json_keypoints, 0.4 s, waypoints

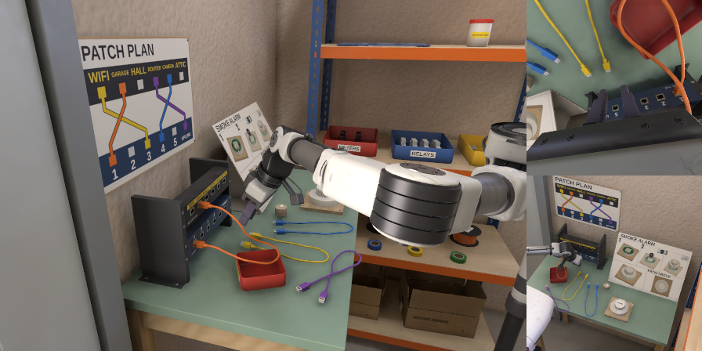R 780 19 993, 45 -3 -89, 6 100 0, 24. Camera 476 733 1407, 32 -87 -37, -94 -35 0
{"arm": {"points": [725.6, 22.7, 1100.1, 778.3, -3.0, 993.1, 781.2, 41.4, 993.0]}}

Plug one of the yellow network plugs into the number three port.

{"arm": {"points": [721.3, 13.7, 1050.3, 773.8, -12.5, 943.4, 777.1, 31.8, 943.3]}}
